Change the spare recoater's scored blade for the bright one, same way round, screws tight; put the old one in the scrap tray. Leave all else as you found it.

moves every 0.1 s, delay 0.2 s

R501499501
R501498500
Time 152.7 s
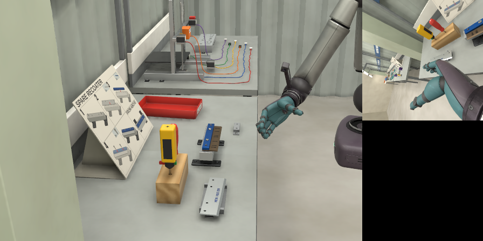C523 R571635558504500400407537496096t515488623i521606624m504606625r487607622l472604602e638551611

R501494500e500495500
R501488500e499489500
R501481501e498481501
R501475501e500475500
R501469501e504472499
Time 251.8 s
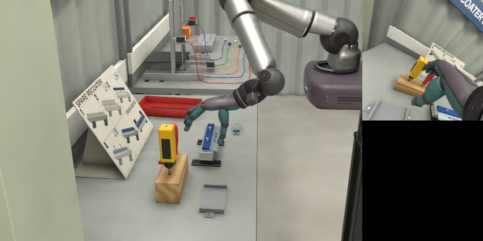C523 R511631545471596498406473522086t515496624i521597625m504597625r488598621l473596607e544550619

R457474500502495483500e506496519
R452487502502496484500
R452497504501496485500
R458504505501497488500
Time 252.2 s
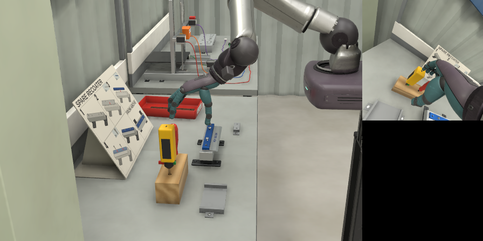C523 R500624544488599499402488517086t515496624i521597625m504597625r488598621l473596607e547547626

R467507506501498491500
R480506504
R491503503500499498500
hold
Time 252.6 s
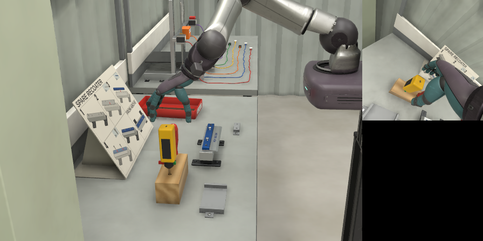C523 R489626546500600500401500515086t515496624i521597625m504597625r488598621l473596607e545551626

hold
R501499501
hold
R501500500t500507500i500494500m500495500r500495500l500495502
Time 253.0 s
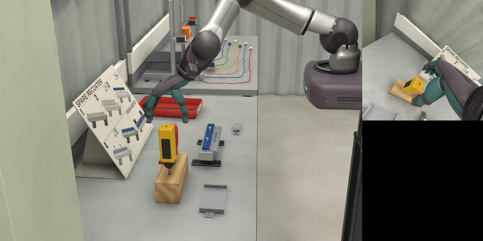C523 R488626546500600500401500514086t515496624i521597625m504597625r488598621l473596607e545551626

R501507501500501500500
R500516501t500507500i500495500m500495500r500495500l500495502
R500523501500502500500t500506500i500495500m500495500r500495500l500495501
R500527500t500506500i500494500m500495500r500495500e493516496
R500526500500502501500t500506500m500495500r500495500l500496500e493517495
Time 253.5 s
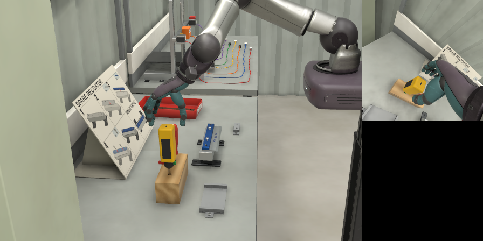C523 R487631546501600500401501515069t515505624i521589625m504590625r488591621l473587610e544553625

R500525501t500506500i500495500m500495500r500495500l500496500
R500522501t500505500i500495500m500495500r500495500
R501521501t500505500i500495500m500495500r500495500l500496500
R501519501t500504500i500495500m500495500r500495500l500497500
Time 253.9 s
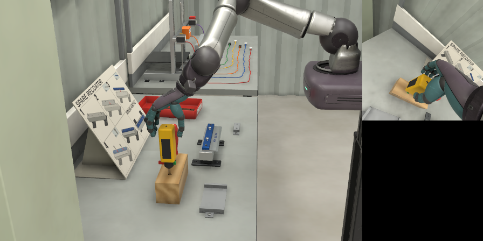C523 R487639546500600500401500517056t515512624i521583625m504584625r488584621l473583610e542558624

R502517501t500504500i500495500m500495500r500495500l500497500
R502512501t500504500i500495500m500495500r500495500l500497500
Ri500495500m500495500r500495500l500497500
R501502501t500504500i500495500m500495500r500495500l500497500
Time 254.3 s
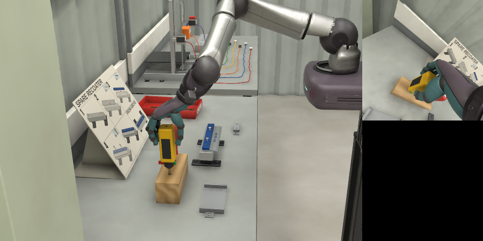C523 R487644546500600500401500517047t515516624i521577625m504579625r488579621l473579610e541561623

Ri500495500m500495500r500495500l500497500
Rt500503500i500495500m500495500r500495500l500497500
Rt500499500i500501500m500495500r500495500l500497500
Rt500504500i500498500m500499500r500495500l500494500
